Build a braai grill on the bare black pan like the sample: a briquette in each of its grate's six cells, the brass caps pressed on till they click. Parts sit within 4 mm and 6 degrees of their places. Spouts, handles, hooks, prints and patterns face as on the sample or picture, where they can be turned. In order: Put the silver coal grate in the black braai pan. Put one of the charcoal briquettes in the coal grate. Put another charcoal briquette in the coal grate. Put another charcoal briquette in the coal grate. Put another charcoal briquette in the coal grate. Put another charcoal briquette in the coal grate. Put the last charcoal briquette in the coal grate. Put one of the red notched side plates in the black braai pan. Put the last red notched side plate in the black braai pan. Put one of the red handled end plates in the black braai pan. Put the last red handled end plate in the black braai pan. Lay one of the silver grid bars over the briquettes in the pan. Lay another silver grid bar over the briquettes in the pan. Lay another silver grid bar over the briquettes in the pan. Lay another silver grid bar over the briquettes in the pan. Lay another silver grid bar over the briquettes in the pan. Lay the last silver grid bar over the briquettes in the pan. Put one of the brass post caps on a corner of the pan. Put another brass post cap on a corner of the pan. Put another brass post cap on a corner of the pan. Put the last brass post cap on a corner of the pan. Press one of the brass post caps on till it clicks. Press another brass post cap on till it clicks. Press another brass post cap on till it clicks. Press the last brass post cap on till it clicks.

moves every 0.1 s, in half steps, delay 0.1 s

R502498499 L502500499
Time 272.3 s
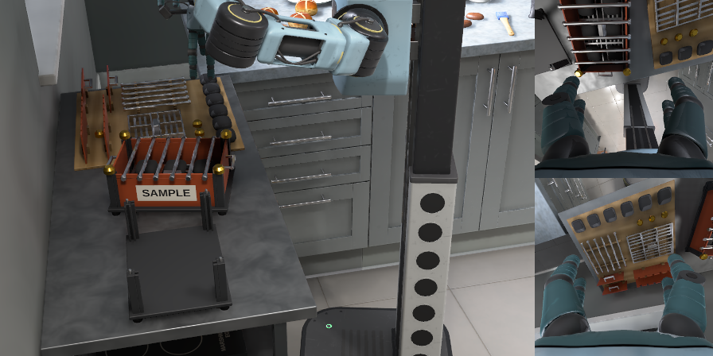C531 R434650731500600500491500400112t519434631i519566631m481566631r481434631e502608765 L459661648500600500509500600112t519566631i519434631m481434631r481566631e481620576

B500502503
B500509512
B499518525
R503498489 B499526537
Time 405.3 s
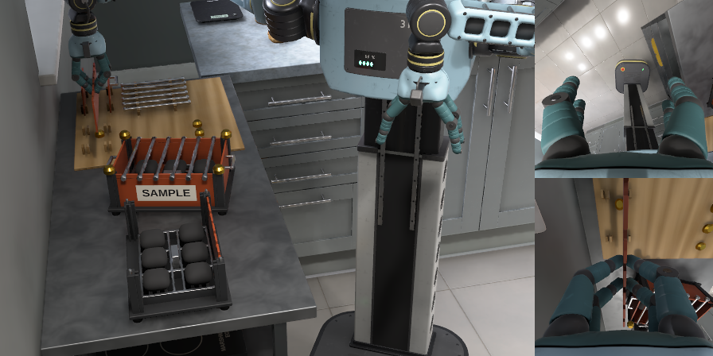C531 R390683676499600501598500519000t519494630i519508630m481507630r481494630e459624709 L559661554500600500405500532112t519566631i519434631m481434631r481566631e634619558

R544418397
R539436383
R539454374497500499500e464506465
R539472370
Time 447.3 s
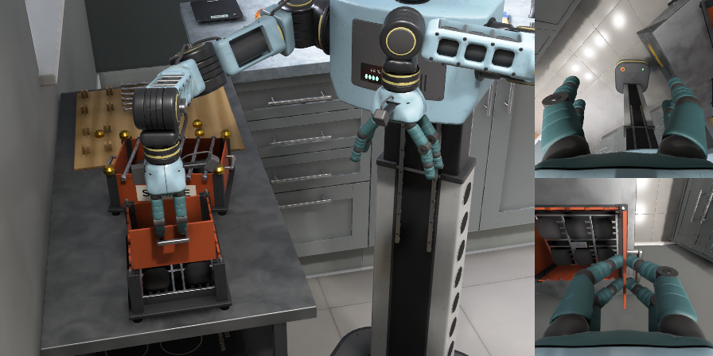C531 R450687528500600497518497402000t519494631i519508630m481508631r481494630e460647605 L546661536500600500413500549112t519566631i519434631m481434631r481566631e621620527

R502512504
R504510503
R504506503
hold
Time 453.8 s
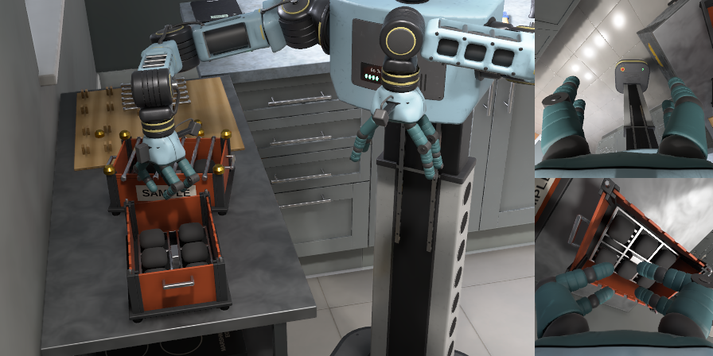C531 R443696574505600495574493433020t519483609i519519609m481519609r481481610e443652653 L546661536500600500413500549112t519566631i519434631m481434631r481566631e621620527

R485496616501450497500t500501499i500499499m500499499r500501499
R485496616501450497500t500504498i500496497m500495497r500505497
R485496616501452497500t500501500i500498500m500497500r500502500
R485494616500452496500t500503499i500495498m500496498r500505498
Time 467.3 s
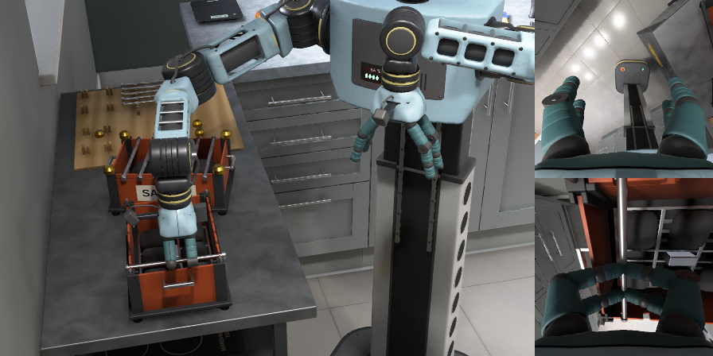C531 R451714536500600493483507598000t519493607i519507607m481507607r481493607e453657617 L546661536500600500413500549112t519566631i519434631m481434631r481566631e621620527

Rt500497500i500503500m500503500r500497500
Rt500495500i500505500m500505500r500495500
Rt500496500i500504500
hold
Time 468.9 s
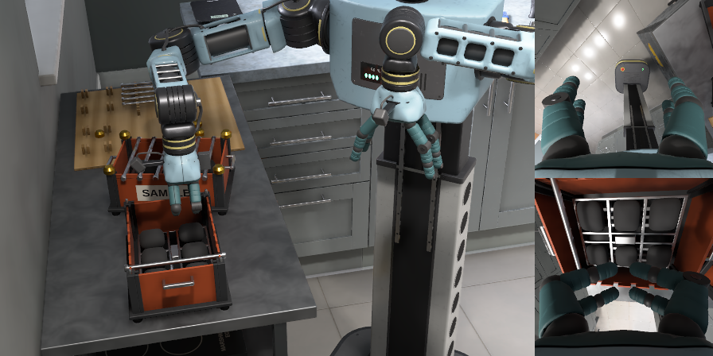C531 R452701563501599488483512598012t519486609i519514609m481514609r481486609e443652646 L546661537500600500413500549112t519566631i519434631m481434631r481566631e621620527

R506488538
R503494519
hold
hold
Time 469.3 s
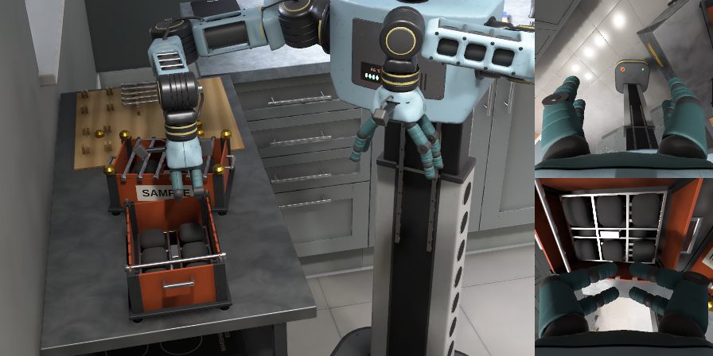C531 R453699568501599488483512598012t519486609i519514609m481514609r481486609e443651650 L546661536500600500413500549112t519566631i519434631m481434631r481566631e621620527

hold
Rt500494500i500506500m500506500r500494500
Rt500485504i500515504m500515504r500485504
Rt500475516i500527519m500527519r500473519
Rt500467521i500533521m500533521r500467521
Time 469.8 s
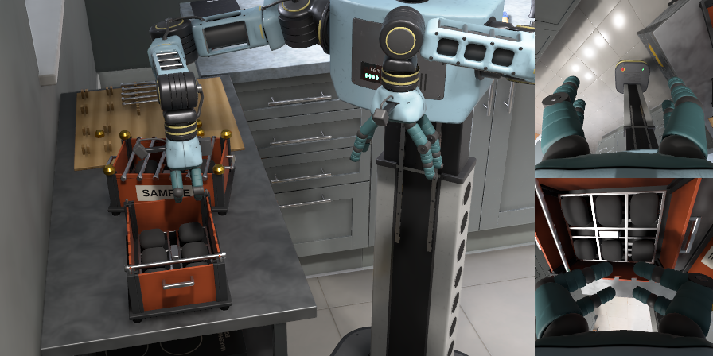C531 R453699568501599488483512598029t519477611i519522611m481522611r481478611e443651650 L546661536500600500413500549112t519566631i519434631m481434631r481566631e621620527

Rt500464517i500539517m500539517r500461517
Rr500472507
hold
Rt500494500i500507500m500507500r500493500
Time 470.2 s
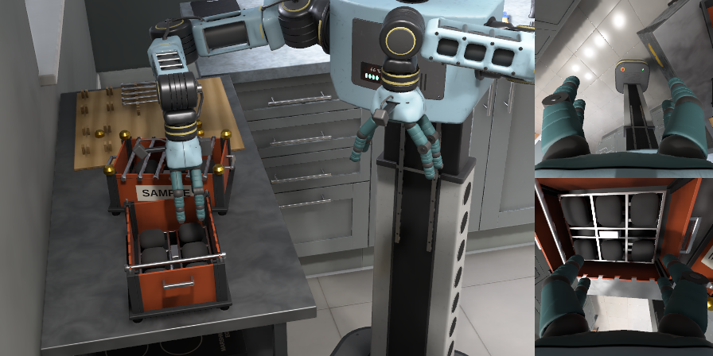C531 R453699568501599488483512598110t519437631i519563631m481563632r481437631e443651650 L546661536500600500413500549112t519566631i519434631m481434631r481566631e621620527

Rr500497500
R503502501
R503514501
R504530503
R502548504
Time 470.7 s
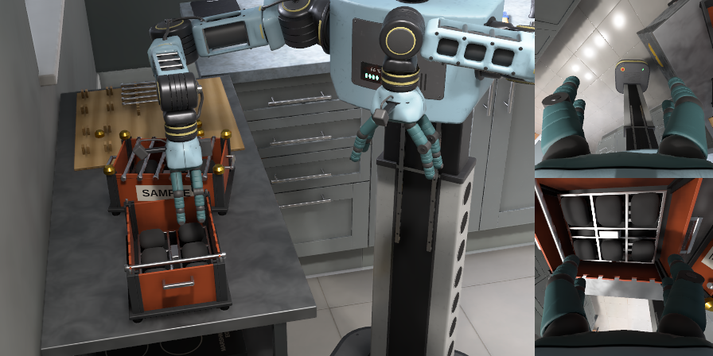C531 R453700568501599488483512598112t519434631i519566631m481566632r481434631e443651650 L546661536500600500413500549112t519566631i519434631m481434631r481566631e621620527

R502558504
R501562502
R502562504
R502554504
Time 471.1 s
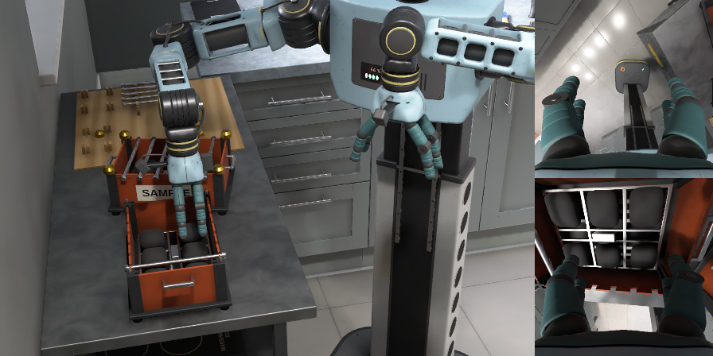C531 R453709568502599489483512598112t519434631i519566631m481566632r481434631e443653651 L546661536500600500413500549112t519566631i519434631m481434631r481566631e621620527

R503544501e501506497
R504532498
R503524496
R504514495
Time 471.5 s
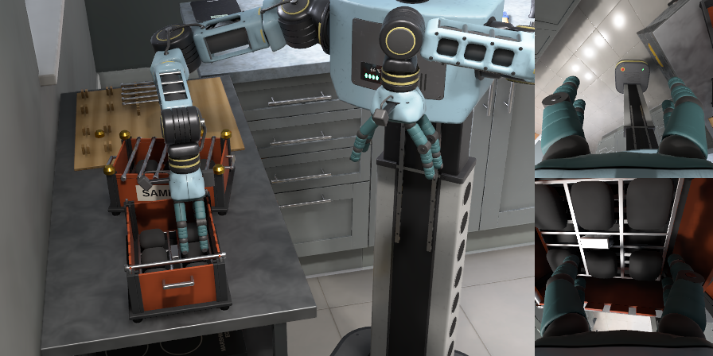C531 R453718568502599488483512598112t519434631i519566631m481566632r481434631e444655650 L546661536500600500413500549112t519566631i519434631m481434631r481566631e621620527

R504506495
R504500495
R502498495
R503498496
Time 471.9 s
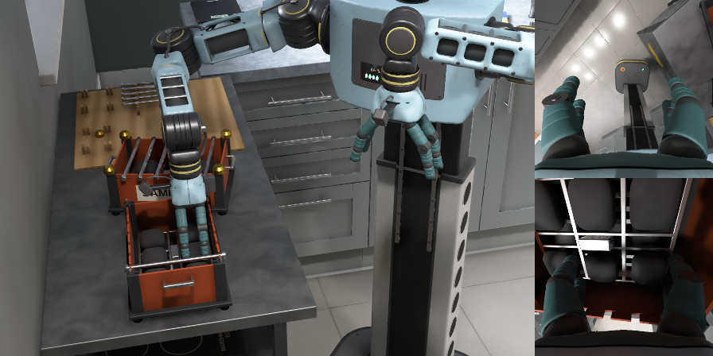C531 R453719567502599488483512598112t519434631i519566631m481566632r481434631e444656649 L546661536500600500413500549112t519566631i519434631m481434631r481566631e621620527

hold
hold
hold
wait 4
R502484504
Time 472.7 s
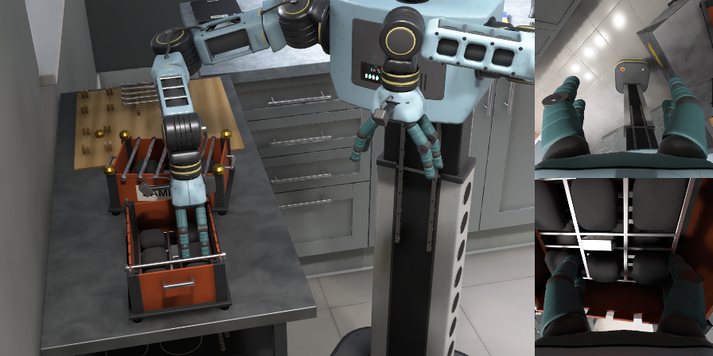C531 R453719567501599488483512598112t519434631i519566631m481566632r481434631e444656649 L546661536500600500413500549112t519566631i519434631m481434631r481566631e621620527

R501466506
R501436506
R503414505502498499500
R503400505509500500500
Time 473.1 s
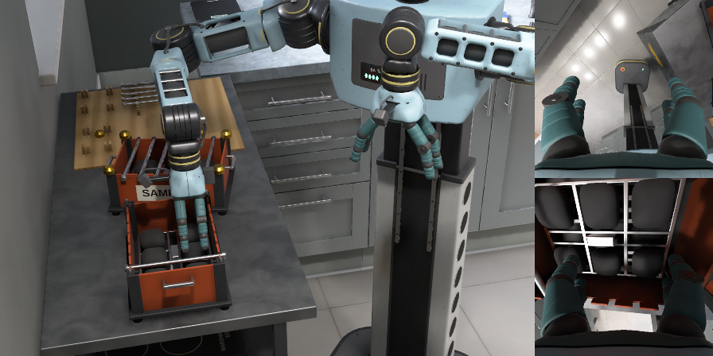C531 R453713567501599488483512598112t519434631i519566631m481566632r481434631e444654650 L546661536500600500413500549112t519566631i519434631m481434631r481566631e621620527

R503400505517500503500
R503416505520500503500
R502436504517500503500
R502462504512500501500
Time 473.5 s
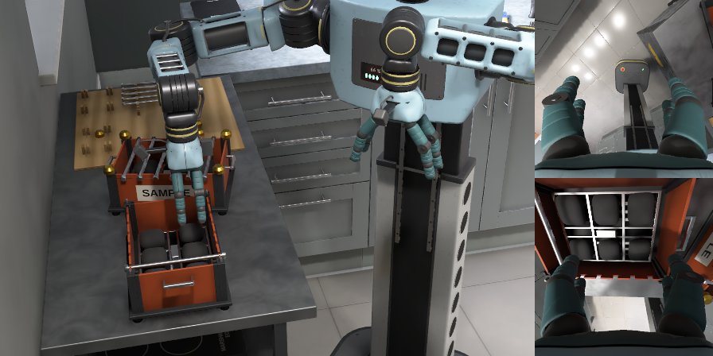C531 R453698568500600496482504598112t519434631i519566631m481566632r481434631e443650647 L546661536500600500413500549112t519566631i519434631m481434631r481566631e621620527

hold
hold
hold
hold
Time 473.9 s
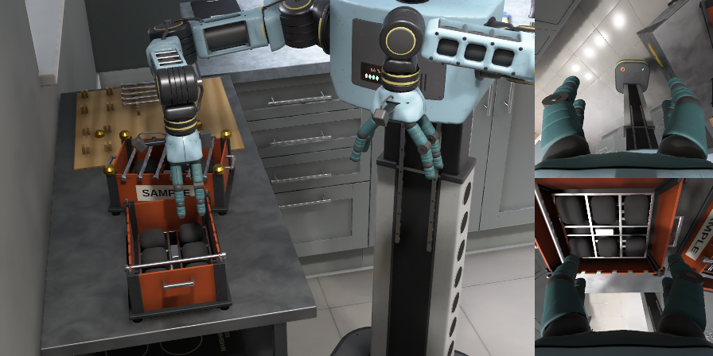C531 R453694569500600500482500598112t519434631i519566631m481566632r481434631e443649644 L546661536500600500413500549112t519566631i519434631m481434631r481566631e621620527

hold
B497497499
B488490495
B476480489
B466472484
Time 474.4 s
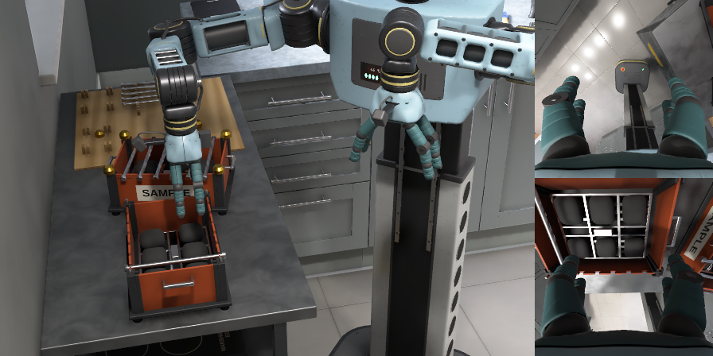C531 R452695572500600501483499599112t519434631i519566631m481566632r481434631e442649653 L545662539500600501413499550112t519566631i519434631m481434631r481566631e618620532

B459467482
B457465481
B461468483
R503500492 B469474486
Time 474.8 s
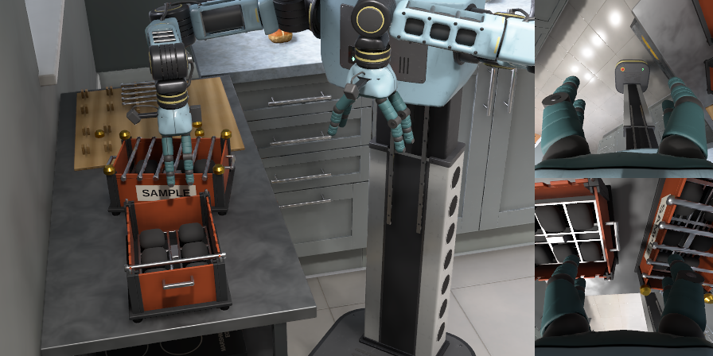C531 R444694604500600499489501599112t519434631i519566631m481566632r481434631e439649682 L535661566500600500416500555112t519566631i519434631m481434631r481566631e608620553

B480484491
hold
hold
hold
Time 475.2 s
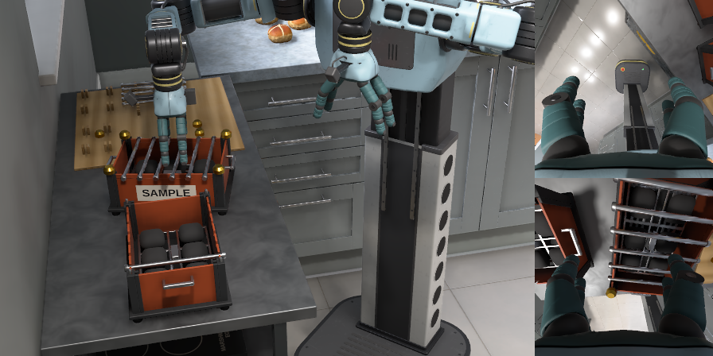C531 R442694616500600499491501600112t519434631i519566631m481566632r481434631e439650690 L532661576500600500417500556112t519566631i519434631m481434631r481566631e606620559

hold
hold
hold
hold
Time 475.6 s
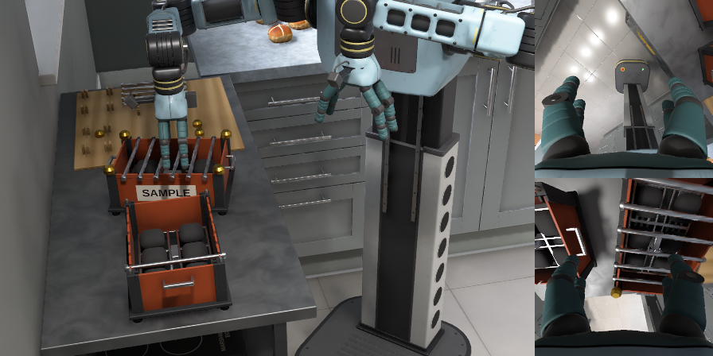C531 R442694613500600500491500600112t519434631i519566631m481566632r481434631e439649690 L532662573500600500417500556112t519566631i519434631m481434631r481566631e606620558

hold
hold
hold
hold
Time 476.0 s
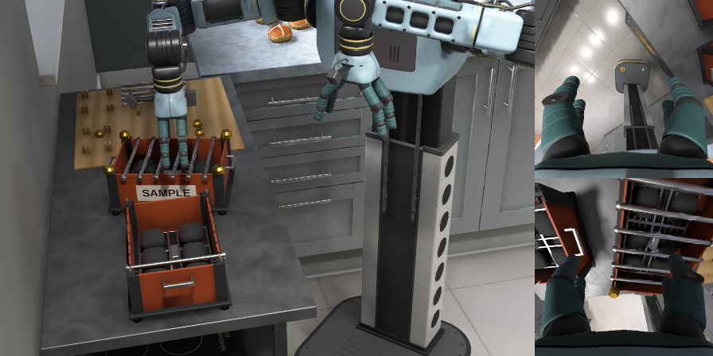C531 R442694614500600500491500600112t519434631i519566631m481566632r481434631e439649690 L532661574500600500417500556112t519566631i519434631m481434631r481566631e606620558

hold
R498498523t500508500i500493500m500493500r500507500
R495500543t500512500i500488500m500488500r500512500
R487500576498498501500
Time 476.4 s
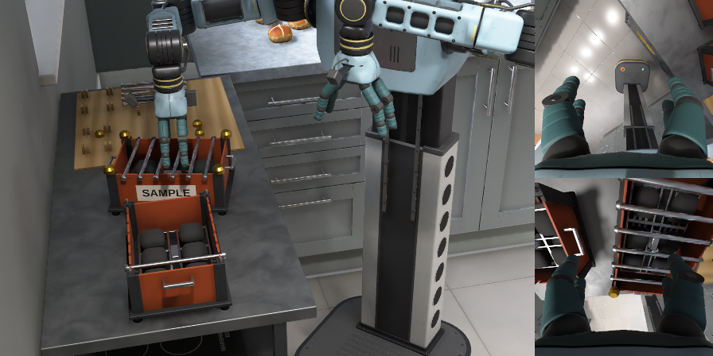C531 R442694615500600500491500600112t519435632i519565632m481565632r481435632e439649691 L532661574500600500417500556112t519566631i519434631m481434631r481566631e606620558

R484498605497498499500t500510499i500490499m500490499r500510499
R479498625497498499500t500510499i500490499m500490499r500510499
R478500637497498499500t500511498i500489499m500490499r500511499
R477502640t500512489i500489492m500489493r500511492
